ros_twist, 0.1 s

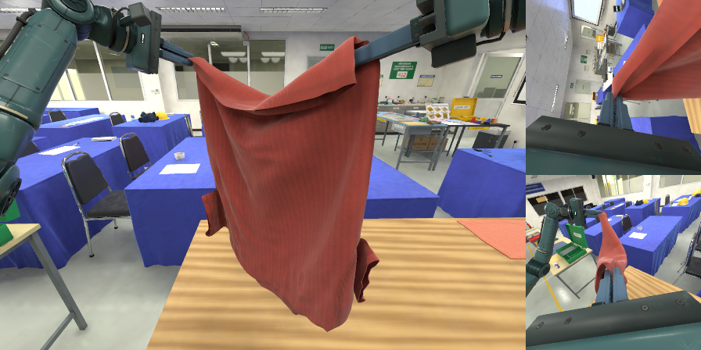R 461 -137 1485, 63 71 -33, 75 -66 1, 3. L 693 181 1502, 72 -64 -26, -19 18 -97, 4. Base. Head 0 24. Camera 122 0 1455, 91 0 -41, 0 -100 0

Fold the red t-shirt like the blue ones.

right_twist: {linear: {x: 0.000, y: 0.000, z: 0.000}, angular: {x: 0.00, y: 0.00, z: 0.00}}
right_gripper: {position: 0.000}
left_twist: {linear: {x: 0.000, y: 0.000, z: 0.000}, angular: {x: 0.00, y: 0.00, z: 0.00}}
left_gripper: {position: 0.000}
cmd_vel: {linear: {x: 0.000, y: 0.000}, angular: {z: 0.00}}
head: {pan: 0.00, tilt: 0.00}
